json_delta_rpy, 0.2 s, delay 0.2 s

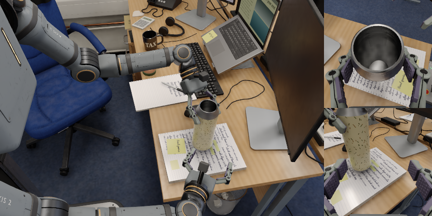R 578 -1 166, 54 81 -21, 83 -56 -1, 106. L 598 147 193, 28 -71 -64, -93 -37 0, 75. Camera 372 -408 872, 8 67 -74, 99 -14 -1

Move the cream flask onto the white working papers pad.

{"right": {"position": {"x": 0.0, "y": -0.3, "z": 0.0}}, "left": {"position": {"x": 8.0, "y": -9.7, "z": -4.8}, "grip": 0.62}}
